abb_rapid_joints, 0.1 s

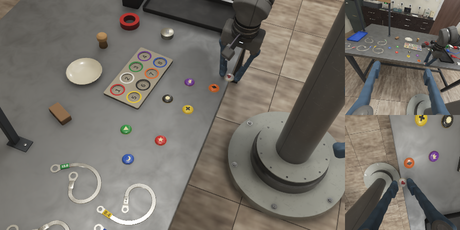R joints 23 32 -53 123 90 -140 88, 354 -149 20, 3 -6 -100, 48 -87 7, 26. L joints 35 83 -59 131 116 -21 140, 430 184 232, 41 -79 -46, -88 -47 1, 124. Camera 920 270 776, -37 -44 -82, -77 63 1
T_ROB_R: MoveAbsJ [22.9,32.2,-52.9,122.7,90.2,-140.4,87.6], vmax, fine, tool0;
T_ROB_R: g_MoveTo 25.7;
T_ROB_L: MoveAbsJ [35.3,83.1,-59.4,131.0,116.2,-21.5,139.7], vmax, fine, tool0;
T_ROB_L: g_MoveTo 124.0;

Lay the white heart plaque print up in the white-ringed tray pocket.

T_ROB_R: MoveAbsJ [33.1,29.6,-71.1,122.6,93.7,-152.4,110.0], vmax, fine, tool0;
T_ROB_L: MoveAbsJ [35.3,83.0,-59.4,131.0,116.3,-21.5,139.6], vmax, fine, tool0;
